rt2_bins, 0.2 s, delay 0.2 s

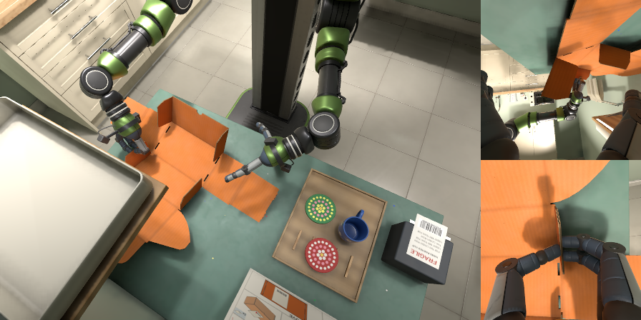R 645 -171 59, 31 3 -95, -6 -100 -5, 0, tips 0 -6 127, 12 7 130, -12 7 129. L 507 145 111, 12 -82 -56, 98 2 18, 126, tips 0 102 128, 12 -102 128, -12 -102 129. Base. Camera 765 316 753, -33 -23 -91, -48 88 -5

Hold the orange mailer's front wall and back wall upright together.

0 129 129 128 128 128 128 255 128 128 128 128 128 128 128 128 128 128 128 128 128 128 128 0 128 128 128 128 128 128 128 128 128 128 128 128
